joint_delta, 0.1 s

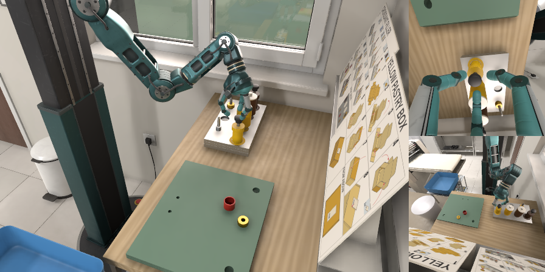R joints -32 25 105 -36 -106 -135, 477 179 182, 0 1 -100, -86 50 0, 45, tips 0 -31 152, 26 15 152, -27 16 152. Torso joints 780. Base. Camera 793 -720 810, -35 71 -61, 90 44 -1

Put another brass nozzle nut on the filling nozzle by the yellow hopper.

R579496505536534447501t500499500i501500500m500501500 B500500500
